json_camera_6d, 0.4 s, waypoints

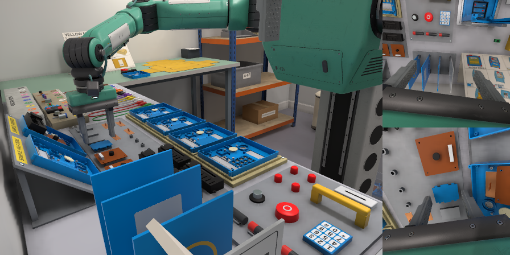R -241 20 722, 4 93 37, -82 24 -51, 57. L 108 -82 232, 5 93 37, 47 31 -83, 110. Camera 307, -5 -93 -37
{"right": {"position": [-0.241, 0.020, 0.722], "rotation": [0.564, 0.281, -0.777, -0.825, 0.242, -0.511], "gripper": 0.057}, "left": {"position": [0.108, -0.082, 0.232], "rotation": [0.883, -0.212, 0.419, 0.467, 0.306, -0.829], "gripper": 0.110}}

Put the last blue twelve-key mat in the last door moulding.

{"right": {"position": [-0.239, 0.037, 0.729], "rotation": [0.564, 0.282, -0.776, -0.825, 0.242, -0.511], "gripper": 0.057}, "left": {"position": [0.108, -0.082, 0.232], "rotation": [0.883, -0.211, 0.420, 0.467, 0.305, -0.830], "gripper": 0.110}}
